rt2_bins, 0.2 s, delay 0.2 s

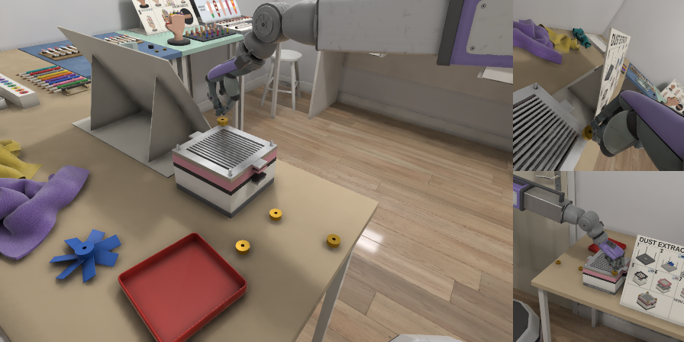R 797 -27 900, 0 0 -100, 100 1 0, 0, tips 16 46 116, 22 55 121, 6 55 119, -8 29 65, -17 31 57. Base. Camera 391 517 1216, 40 -71 -58, -85 -52 5

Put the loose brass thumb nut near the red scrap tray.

0 128 128 129 128 128 129 244 127 126 131 129 129 129 128 128 130 128 129 134 127 129 134 128 128 128
